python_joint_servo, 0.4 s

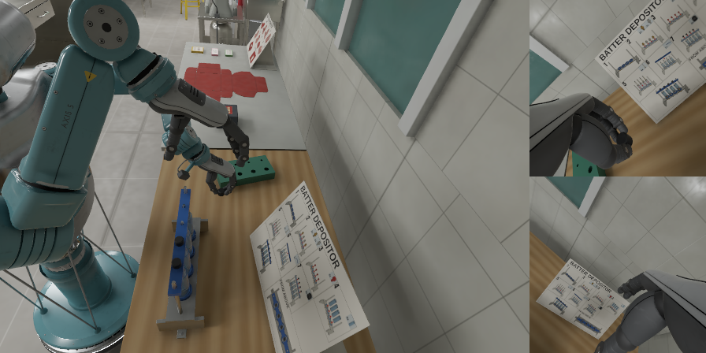R joints 120 31 -50 73 66 -114 32, 553 -249 542, 0 0 -100, 100 0 0, 96, tips 15 -12 123, 21 106 124, 4 106 125. L joints 106 6 -99 83 61 -81 90, 579 -17 208, -1 0 -100, -99 -15 1, 14, tips 15 -31 124, 24 -61 125, 6 -59 125. Torso joints 265. Base. Camera 584 -625 856, 14 71 -69, 99 -10 11
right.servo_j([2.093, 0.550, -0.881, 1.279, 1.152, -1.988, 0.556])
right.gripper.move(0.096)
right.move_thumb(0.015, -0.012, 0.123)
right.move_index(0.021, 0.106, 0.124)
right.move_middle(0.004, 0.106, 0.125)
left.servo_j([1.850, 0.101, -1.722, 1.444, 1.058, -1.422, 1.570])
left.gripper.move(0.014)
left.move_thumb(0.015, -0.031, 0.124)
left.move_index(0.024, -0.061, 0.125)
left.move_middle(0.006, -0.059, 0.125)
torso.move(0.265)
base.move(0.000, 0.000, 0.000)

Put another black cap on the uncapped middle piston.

right.servo_j([2.093, 0.550, -0.880, 1.280, 1.153, -1.988, 0.557])
left.servo_j([1.884, -0.100, -1.620, 1.392, 1.091, -1.527, 1.576])
left.gripper.move(0.000)
left.move_thumb(0.015, -0.042, 0.121)
left.move_index(0.023, -0.055, 0.123)
left.move_middle(0.006, -0.054, 0.123)
base.move(0.000, 0.000, -0.001)
